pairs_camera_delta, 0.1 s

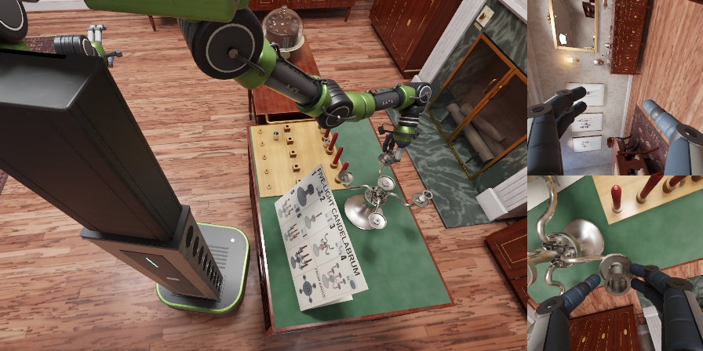R 470 -77 1005, -3 56 83, 12 -82 56, 41, tips 0 -29 145, 12 28 146, -12 28 146. L -573 -481 975, -12 -73 67, -1 67 74, 80, tips 0 49 146, 12 -48 147, -12 -48 147. Base. Camera 1817, 2 -53 -85

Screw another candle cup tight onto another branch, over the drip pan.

R: position x=+1 y=+0 z=+0 rotation rx=+0.1 ry=-3.0 rz=-4.6 grip=-13 thumb thumb_x=+0 thumb_y=+10 thumb_z=-2 index index_x=+0 index_y=-7 index_z=-1 middle middle_x=+0 middle_y=-7 middle_z=-1 | L: position x=+0 y=+0 z=+0 rotation rx=+0.0 ry=+0.1 rz=-0.1 grip=+1 thumb thumb_x=+0 thumb_y=+0 thumb_z=+0 index index_x=+0 index_y=+0 index_z=+0 middle middle_x=+0 middle_y=+0 middle_z=+0 | base forward=+0 left=+0 turn_left=+0.0
